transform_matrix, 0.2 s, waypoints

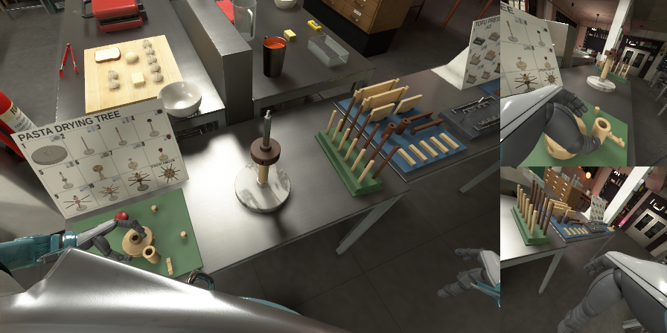R 329 -378 194, 9 15 -98, 87 -50 0, 96, tips 15 -12 123, 21 106 124, 4 106 125. L 216 391 81, -5 -83 -56, -100 7 0, 52, tips 15 -13 124, 21 -80 126, 4 -80 125. Base. Camera 89 20 768, 56 16 -81, 27 -96 0
right matrix: 0.488 0.869 0.085 0.329 0.856 -0.495 0.150 -0.378 0.173 0.000 -0.985 0.194; gripper: 0.096; thumb: 0.015 -0.012 0.123; index: 0.021 0.106 0.124; middle: 0.004 0.106 0.125
left matrix: -0.041 -0.998 -0.054 0.216 -0.557 0.067 -0.828 0.391 0.830 -0.004 -0.558 0.081; gripper: 0.052; thumb: 0.015 -0.013 0.124; index: 0.021 -0.080 0.126; middle: 0.004 -0.080 0.125
base: 0.000 0.000 0.000

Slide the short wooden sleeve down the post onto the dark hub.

right matrix: 0.487 0.869 0.086 0.330 0.857 -0.495 0.147 -0.378 0.171 0.002 -0.985 0.194
left matrix: -0.037 -0.998 -0.054 0.214 -0.559 0.065 -0.827 0.364 0.828 0.000 -0.560 0.061; index: 0.021 -0.081 0.126; middle: 0.004 -0.081 0.125
